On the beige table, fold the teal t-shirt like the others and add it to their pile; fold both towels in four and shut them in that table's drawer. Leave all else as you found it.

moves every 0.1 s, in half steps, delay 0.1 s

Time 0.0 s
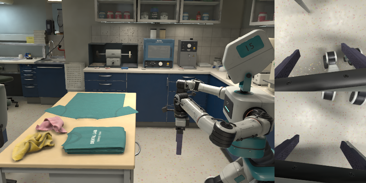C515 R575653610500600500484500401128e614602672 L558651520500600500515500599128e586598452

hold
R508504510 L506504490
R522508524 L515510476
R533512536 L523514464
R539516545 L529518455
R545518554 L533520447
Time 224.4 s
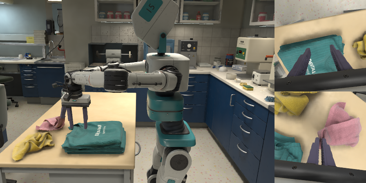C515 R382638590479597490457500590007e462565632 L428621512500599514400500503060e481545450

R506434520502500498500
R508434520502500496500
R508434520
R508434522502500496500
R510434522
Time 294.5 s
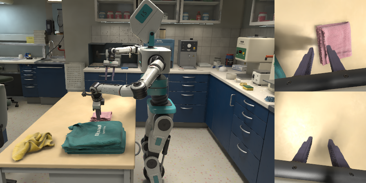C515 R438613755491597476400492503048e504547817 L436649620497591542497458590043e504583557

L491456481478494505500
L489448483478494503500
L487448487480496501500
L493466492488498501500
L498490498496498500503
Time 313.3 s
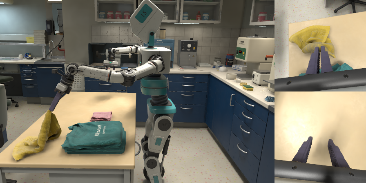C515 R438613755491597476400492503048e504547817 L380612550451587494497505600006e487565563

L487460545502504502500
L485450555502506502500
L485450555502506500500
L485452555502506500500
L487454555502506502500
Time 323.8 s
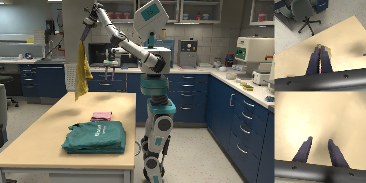C515 R438613755491597476400492503048e504547817 L398521680450585518534500594006e469514627

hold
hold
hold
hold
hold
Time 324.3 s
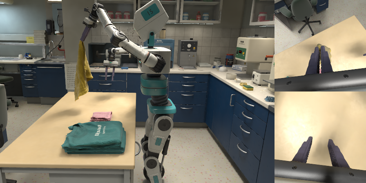C515 R438613755491597476400492503048e504547817 L398521680450585518534500594006e469514627

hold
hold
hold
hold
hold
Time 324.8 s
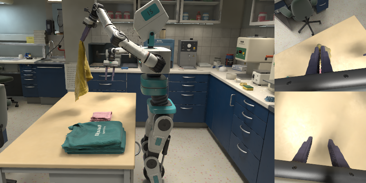C515 R438613755491597476400492503048e504547817 L398521680450585518534500594006e469514627

R497496492494502502500 L500498500506490498500
R495492484488504503500 L502498498512480497500
R493490480484506505500 L502500498514476495500
R493488480484506505503 L500502496514474495500
R493488480484506503500 L500502498514474495500
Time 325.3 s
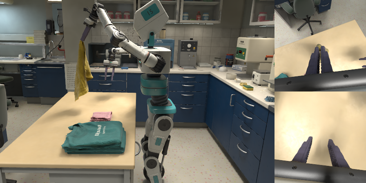C515 R437612752488594469401490506048e506548817 L398521680450585518522493597006e469515627

R493490480484506503500 L500500498514476495500
R493490480484506505500 L502500498512476495500
R495488480484506505500 L502500498512474495500
R493488482484506505500 L502500498514474497500
R493490480484506505500 L502500496514476497500
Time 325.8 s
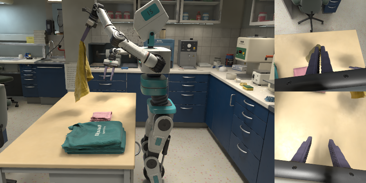C515 R435609747482588456402487514051e509550819 L398521680450585517497479598006e469515627

R493490480484506505500 L500500496512476495500
R493488480484506503500 L500500498512476495500
R493490480484504503500 L502498500514476495500
R493490480484504505500 L502500498514474495500
R493490480484506505500 L500500496514474495500
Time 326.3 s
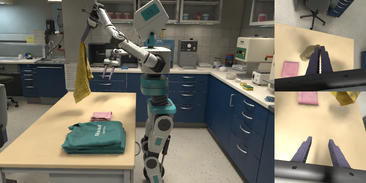C515 R433605741476578443403486521051e513552819 L399521679450585516471466590006e468516627

R493490482484506505500 L502500498512476497500e502496496
R493490480484506503500 L502500498512476497500
R493488480484506503500 L500498498514476495500
R493488480484506505500 L500500496514476495500
R493490482484506505500 L502500498512476495500
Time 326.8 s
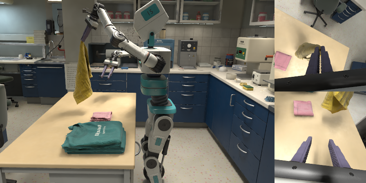C515 R431603736470569434405486528051e515554820 L399521678450585515451458577006e468515627

R495490482484506505500 L502500498512474495500
R493490480484506505503 L502500498514474497500
R493488480484506505500 L500502498514476497500
R493488480484506503500 L500500496514476495500
R493490480484506503500 L502500498514476495500
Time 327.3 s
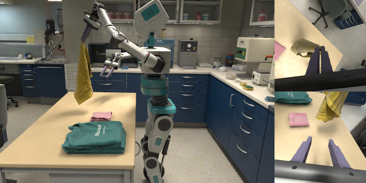C515 R429600730463556426408487536054e517555820 L399521678450585514433452557006e468516627

R493490480484506505500 L502500498512476495500
R493488480484506505500 L500500498512474495500
R493488482484506505500 L502500498514474495500
R495488482484504505500 L502500498514476497500
R495490480484504505500 L500500496512476497500
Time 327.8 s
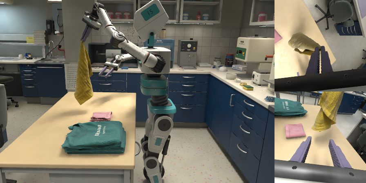C515 R427597725457543421410489543054e517556820 L400522677451586513420450532006e468516628

R493488478484506505500 L500500496512476495500
R493488480484506503500 L502500498514476495500
R493488480484506503500 L502500498514474495500
R493488480486506505500 L500500498514474495500
R493488482484506505500 L500500498512476497500
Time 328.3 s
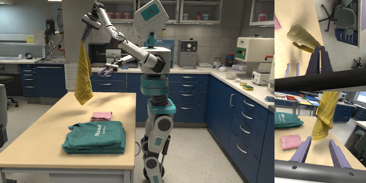C515 R425593718450527418414494550054e515556820 L400522676452587513413451503006e468516628

R493490482484506505500 L502500498512476497500
R493490480484506505500 L502500498514476495500e502496496
R493488480484506505500 L502500498514476495500
R493488482484506505500 L500500496514474495500
R493488484486506505500 L502500498512476495500
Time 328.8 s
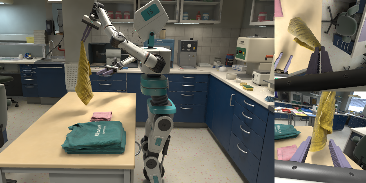C515 R423591713445513418417498555054e510559819 L400522676453587513413456476005e468516628

R495492492492504503500 L500500500506486496500
L500500500502496500500
hold
hold
hold
